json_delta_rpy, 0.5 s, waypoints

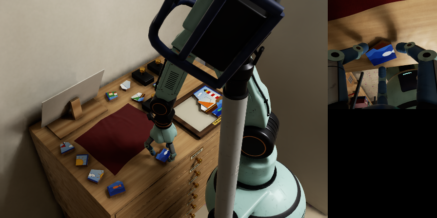R 273 112 27, -1 0 -100, -65 -76 1, 60, tips 0 -38 147, 33 19 147, -33 19 147. Base. Camera -316 697 1027, 52 -51 -69, -70 -71 0

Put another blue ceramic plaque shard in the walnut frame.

{"arm": {"position": {"x": -0.1, "y": 0.2, "z": -8.5}, "rotation": {"roll": 0.0, "pitch": -0.1, "yaw": 0.0}, "grip": 0.37, "thumb": {"thumb_x": 0.0, "thumb_y": 6.0, "thumb_z": 0.0}, "index": {"index_x": -6.0, "index_y": -3.0, "index_z": 0.0}, "middle": {"middle_x": 6.0, "middle_y": -3.0, "middle_z": 0.0}}, "base": {"forward": 0.0, "left": -0.2, "turn_left": 0.0}}
